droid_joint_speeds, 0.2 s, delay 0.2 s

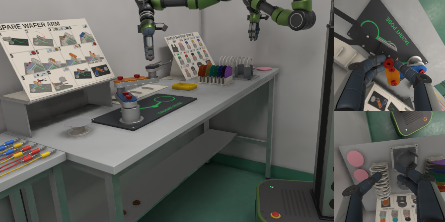R joints 40 -14 131 -38 -99 -121, 263 -462 230, 0 0 -100, 37 93 0, 31, tips 0 -25 145, 12 24 146, -12 24 147. L joints -2 49 43 -38 -106 -73, 706 259 229, 0 0 -100, -35 94 0, 15, tips 0 17 145, 12 -16 146, -12 -15 147. Torso joints 816. Base. Camera 299 1546 403, 25 -92 -30, -97 -24 -6

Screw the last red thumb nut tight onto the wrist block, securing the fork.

[0.00, 0.00, 0.00, 0.00, 0.00, 0.00, 0.75, 0.000, 0.000, 0.000, 0.000, 0.000, 0.000, 0.000, 0.000, 0.000, 0.02, 0.10, -0.22, 0.13, -0.12, 0.39, 0.99, 0.000, 0.000, 0.000, 0.000, 0.000, 0.000, 0.000, 0.000, 0.000, 0.000, 0.000, 0.000, 0.00]
